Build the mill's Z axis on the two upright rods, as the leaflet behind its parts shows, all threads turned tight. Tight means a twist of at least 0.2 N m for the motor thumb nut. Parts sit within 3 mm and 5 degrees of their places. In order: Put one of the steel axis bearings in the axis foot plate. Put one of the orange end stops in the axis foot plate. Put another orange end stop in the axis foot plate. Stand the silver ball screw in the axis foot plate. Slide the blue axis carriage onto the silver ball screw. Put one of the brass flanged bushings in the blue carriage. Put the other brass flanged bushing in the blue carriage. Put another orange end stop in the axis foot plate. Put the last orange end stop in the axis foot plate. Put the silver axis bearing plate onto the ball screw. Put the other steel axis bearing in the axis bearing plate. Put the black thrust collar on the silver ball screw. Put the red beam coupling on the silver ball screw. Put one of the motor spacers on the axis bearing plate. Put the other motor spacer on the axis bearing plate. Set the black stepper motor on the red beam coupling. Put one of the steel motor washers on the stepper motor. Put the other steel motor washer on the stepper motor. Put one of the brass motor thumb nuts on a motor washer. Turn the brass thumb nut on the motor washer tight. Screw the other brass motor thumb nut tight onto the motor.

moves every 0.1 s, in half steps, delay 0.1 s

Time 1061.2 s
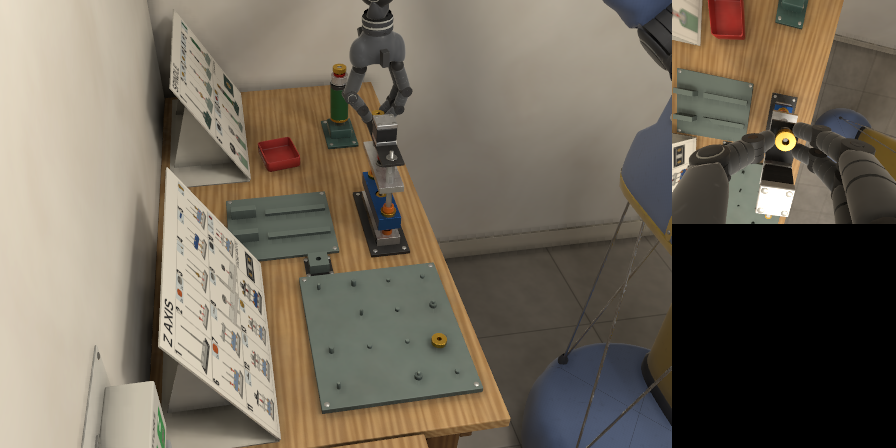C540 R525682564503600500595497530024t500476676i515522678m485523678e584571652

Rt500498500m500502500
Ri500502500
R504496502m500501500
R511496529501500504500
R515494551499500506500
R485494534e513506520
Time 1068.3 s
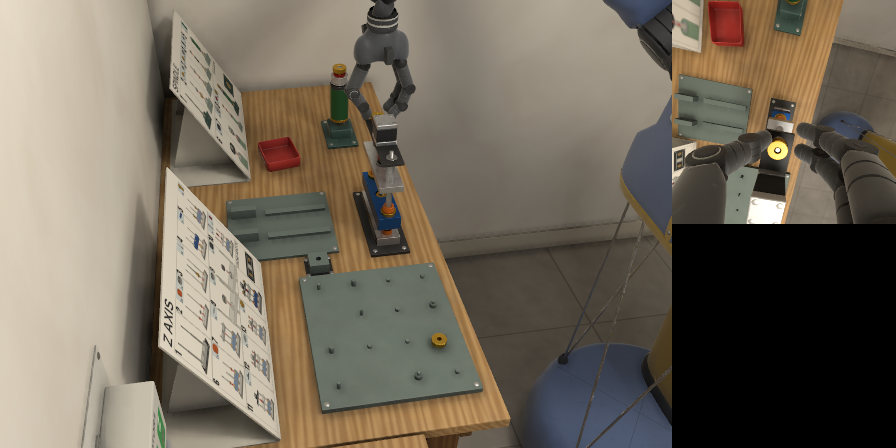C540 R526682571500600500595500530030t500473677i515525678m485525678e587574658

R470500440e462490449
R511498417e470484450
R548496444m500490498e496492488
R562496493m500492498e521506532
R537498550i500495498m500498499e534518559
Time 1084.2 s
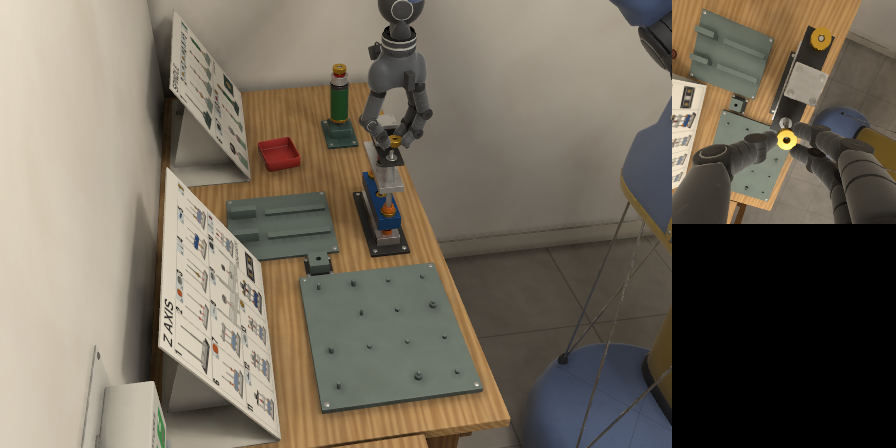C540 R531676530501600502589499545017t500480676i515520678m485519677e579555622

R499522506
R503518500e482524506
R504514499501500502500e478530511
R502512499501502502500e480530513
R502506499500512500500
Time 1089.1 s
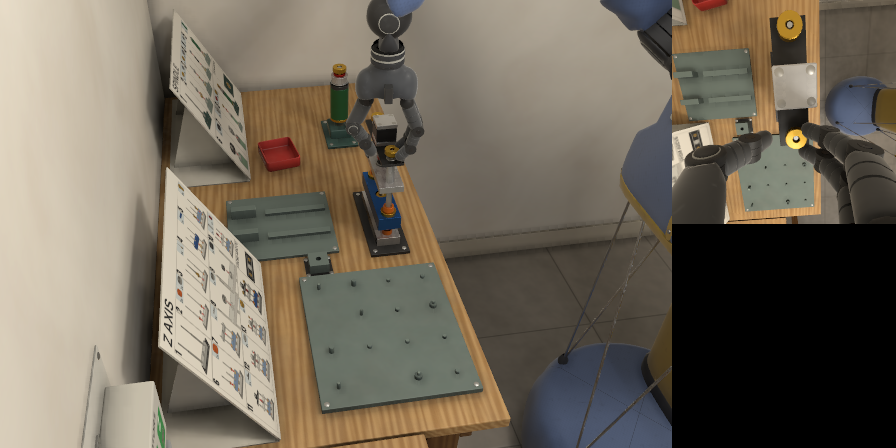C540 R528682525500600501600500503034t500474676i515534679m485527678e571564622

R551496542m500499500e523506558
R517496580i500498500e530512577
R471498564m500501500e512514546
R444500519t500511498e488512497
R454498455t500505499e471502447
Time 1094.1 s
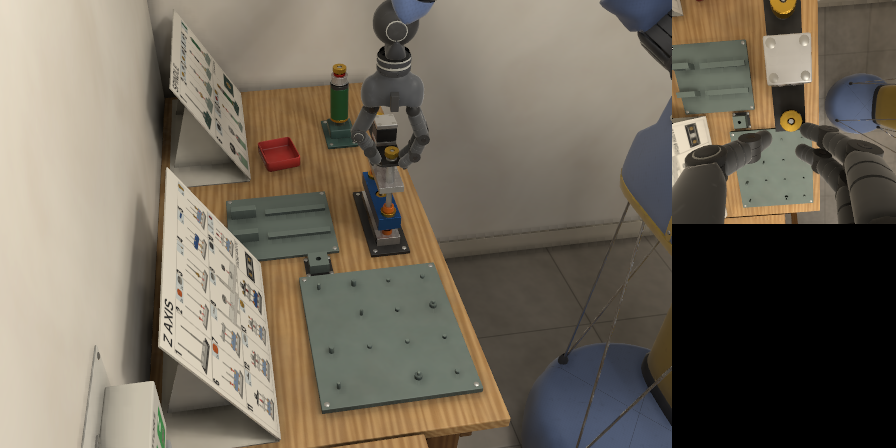C540 R533683524500600501600500503031t500473677i515527678m485526678e571566625

R493496575e525512564
R457502547e504510522
R449498485t500508498e480504470
R472498429t500502499e467498432
R510498420e475496439
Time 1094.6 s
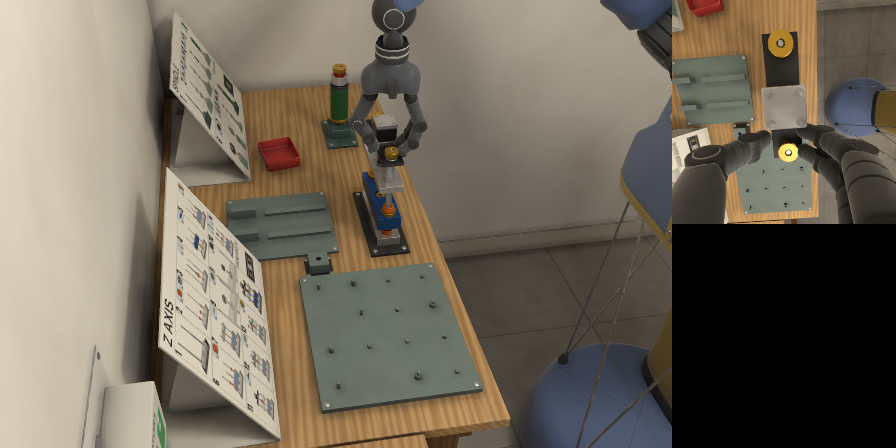C540 R528682532500600500600500503033t500474677i515525678m485533680e571567626

R547498450t500499500m500494499e493496480
R554498509i500491498m500498500
R534496567i500497499
R493498575i500499500
R457502547i500501500m500501500e504512522
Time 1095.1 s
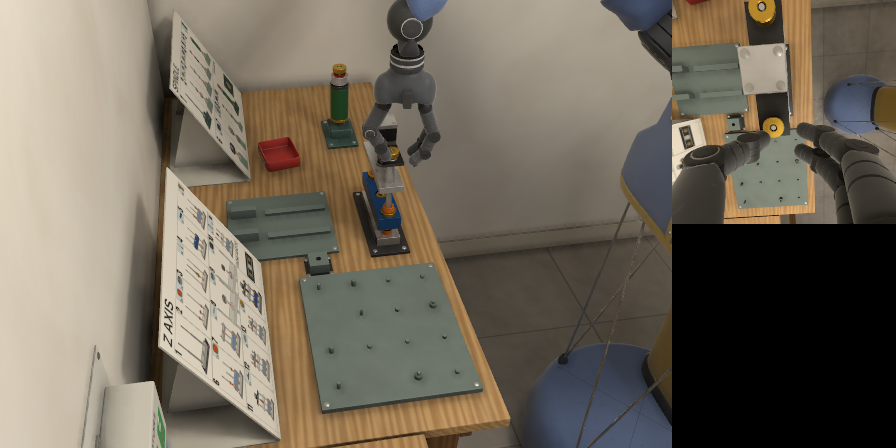C540 R535682532499600500600501504038t500464678i515525678m485525678e574567632

R450498487t500508498
R472496429t500502500
R509498418m500492498
R549498449i500494499e493496480
R547498500498494501500i500491498e512496519
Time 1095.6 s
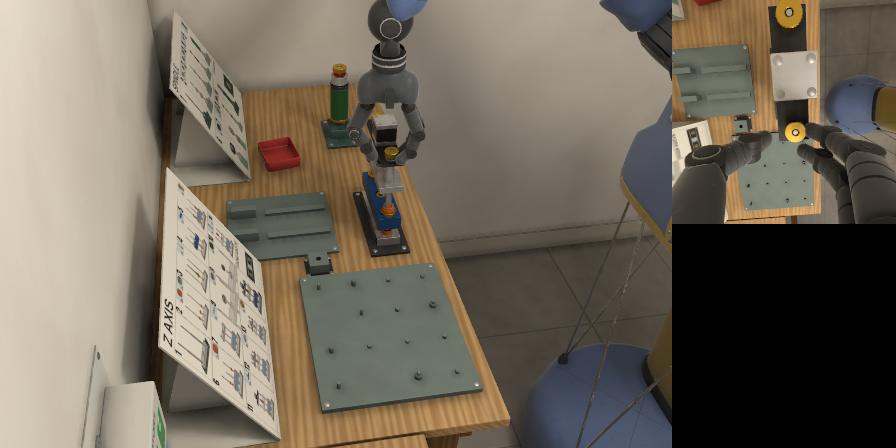C540 R530683524500600501600500503033t500473677i515530679m485526678e570566623

R508496541498478501500i500497500
R480496547500468500500m500500501
R483498525500470500500
R496498501500480500500
hold
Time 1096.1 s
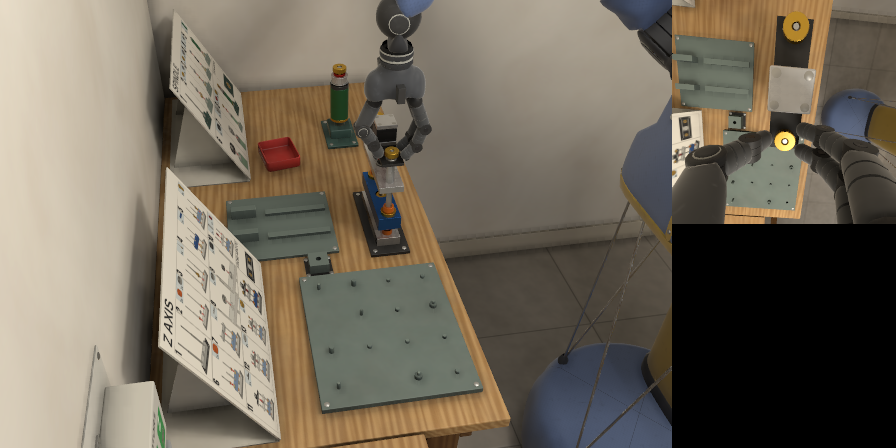C540 R531683531500600500597500523030t500473677i515525678m485526679e573566628

hold
hold
Rt500509500i500491500m500490500
Rt500503499i500497499m500496499
Rt500511496i500491497m500490497
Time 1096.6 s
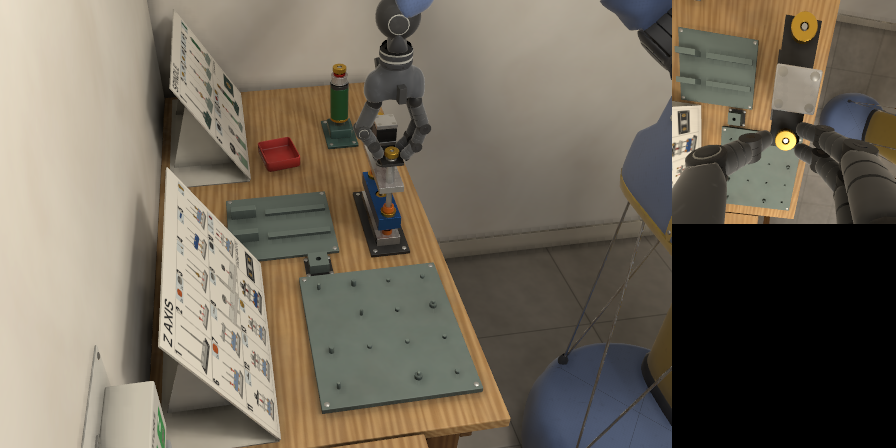C540 R531683531500600500597500525022t500477677i515522679m485521679e573566628

Rt500501500i500494500m500498499
Ri500500501
Rt500510497i500494498m500492497
Rt500519491i500487494m500484494
Rt500517492i500488495m500486495
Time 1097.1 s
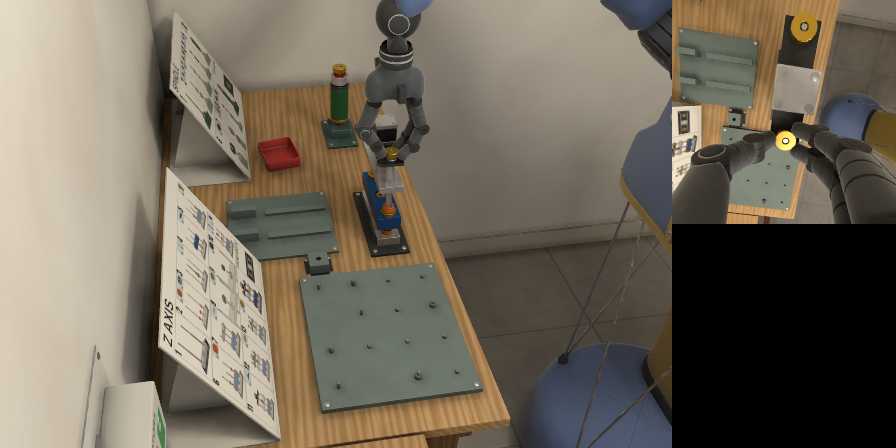C540 R531683531500600500597500525016t500480676i515518677m485518677e573566628

R503496498500516500500t500518493i500487495m500486495
R504496499500546500500t500519492i500486494m500484494
R503496498500568500500t500522490i500484493m500482493e493514508
R503496498500576500500t500524489i500483493m500480493
R503496498500578500500
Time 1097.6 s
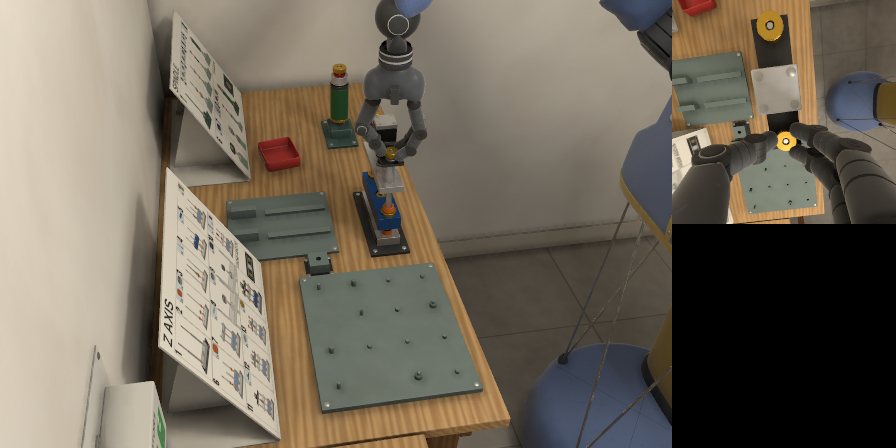C540 R531683531500600500599500484013t500481675i515515676m485517677e572568629

R503496498502578499500i500485494m500482493e492516506
R502496496502560499500
R501496494500532500500
hold
hold
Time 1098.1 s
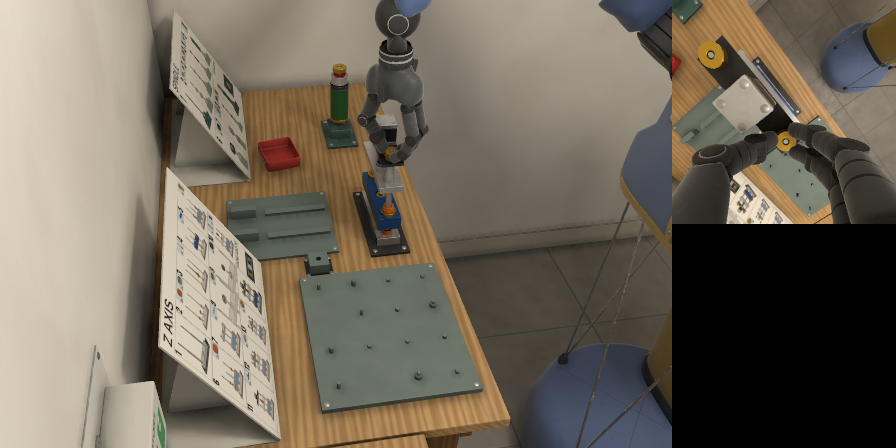C540 R531683532500600500584500445012t500481675i515514676m485517678e571570631

Rt500518492i500490496m500485494
Rt500506498i500497499m500495499
Rt500499500i500501500m500501500
Rt500498500i500502500m500502500
Rt500497500i500503500m500503500
Rt500497500i500503500m500504500
Rm500503500
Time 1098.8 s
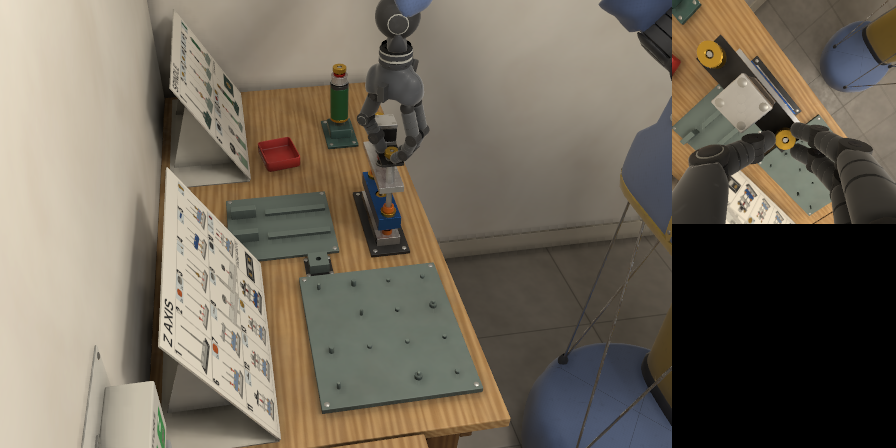C540 R531683531500600500584500445020t500477676i515519677m485520678e571570630

Rt500500499
R503498498501494502500i500500499
R503498498501466502500t500501500i500500499
R502498499500436500500e505490496
R502496499500422500500
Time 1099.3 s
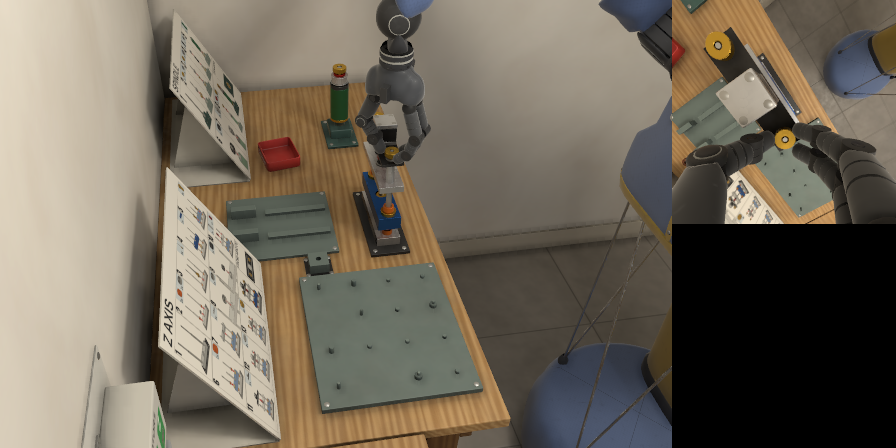C540 R531683531500600500594500466022t500477676i515520676m485522678e571569629

R502496499500424500500
R503496498500452500500i500499500
R503498500500482500500
hold
Rt500502501i500504502m500496500
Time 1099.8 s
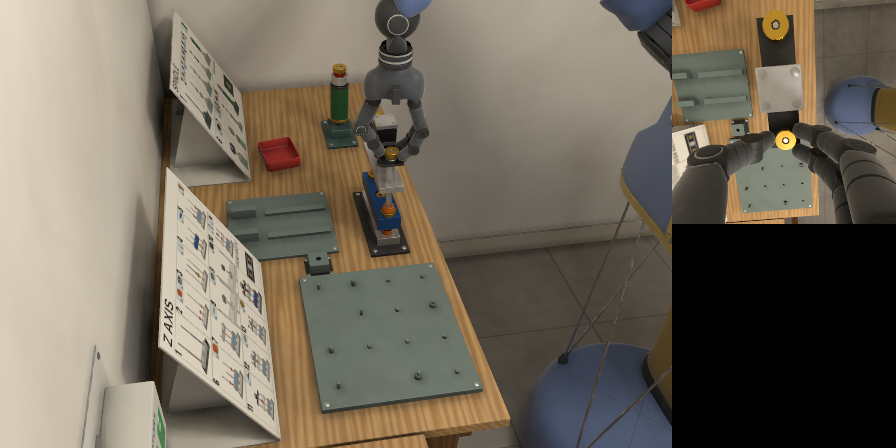C540 R531683531500600500600500502022t500477676i515520676m485522678e572567629

Rt500509501
Rt500506500m500495500
Rt500501500i500499500m500499500
Rt500508496i500492498m500492497
Rt500518491i500484495m500485494
R503498498500504500500t500526488i500481493m500480492
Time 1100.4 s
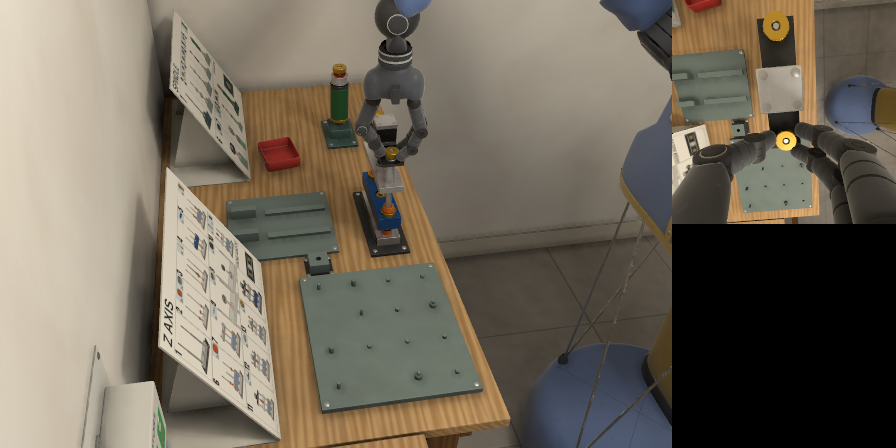C540 R531683531500600500600500502018t500480677i515520677m485519678e572567629

R503498498500522500500i500485494
R505496496500542500500t500525488i500485494m500480492e496508505
R505496496500554500500
R505496496501556502500
R504496495500556500500i500487495e494512505
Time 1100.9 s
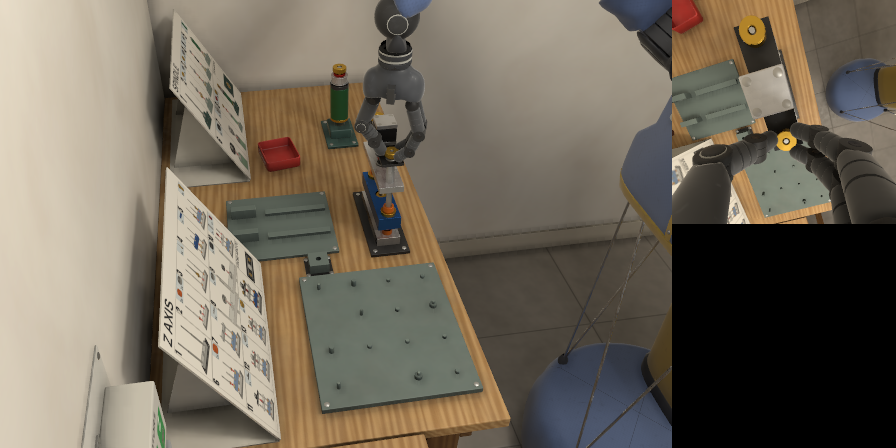C540 R531683532500600500596500473014t500481676i515516676m485518678e571569630

R502496493500554500500
R504496495500534500500
R504496495500514500500
hold
hold
